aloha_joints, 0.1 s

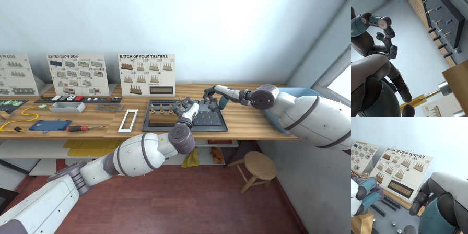R joints 78 64 -54 114 78 -31 20, 728 -170 143, 14 52 -84, 84 39 38, 10, tips 24 37 133, 26 80 135, 8 54 93. L joints 70 25 -66 123 -36 -72 -15, 723 -22 172, 88 47 -3, -47 88 -10, 0, tips 24 -43 133, 28 -70 136, 9 -56 79. Torso joints 392. Base. Head 0 45. Camera 232 0 545, 71 0 -71, 0 -100 0
[1.220, 0.445, -1.149, 2.154, -0.621, -1.261, -0.267, 0.00, 0.024, -0.043, 0.133, 0.028, -0.070, 0.136, 0.009, -0.056, 0.079, 1.370, 1.117, -0.934, 1.997, 1.361, -0.542, 0.349, 0.08, 0.024, 0.037, 0.133, 0.026, 0.080, 0.135, 0.008, 0.054, 0.093, 0.392, 0.000, 0.000, 0.000, 0.000, 0.786]

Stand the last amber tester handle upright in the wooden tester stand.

[1.219, 0.450, -1.161, 2.146, -0.632, -1.257, -0.250, 0.00, 0.025, -0.051, 0.130, 0.029, -0.061, 0.130, 0.009, -0.056, 0.078, 1.368, 1.116, -0.935, 1.996, 1.361, -0.541, 0.348, 0.08, 0.024, 0.037, 0.133, 0.026, 0.080, 0.135, 0.008, 0.054, 0.092, 0.393, 0.000, 0.000, 0.000, 0.000, 0.786]
